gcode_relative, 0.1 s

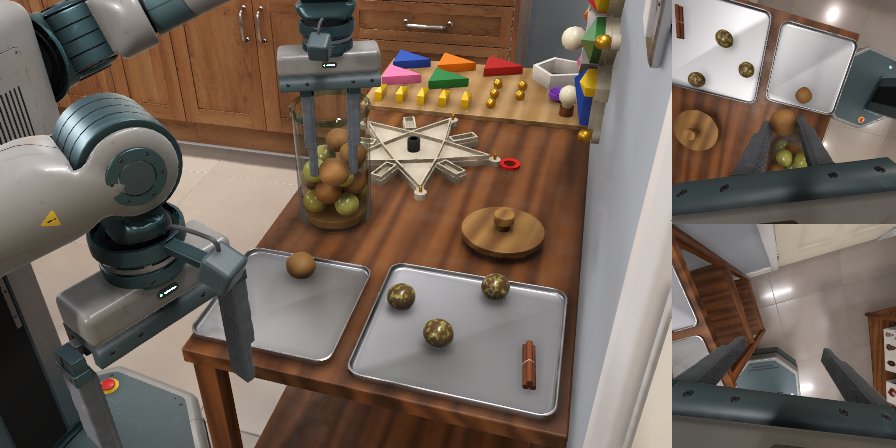R 605 -220 167, 0 0 -100, -27 -96 0, 128. L 540 214 177, 1 -3 -100, -87 -49 1, 43. Base. Camera 925 -511 636, -39 73 -56, 90 44 -5

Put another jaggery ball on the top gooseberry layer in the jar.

T2 G91 G1 X-7.9 Y13.2 Z13.7 A-0.6 B-0.4 C-3.8 S40.1
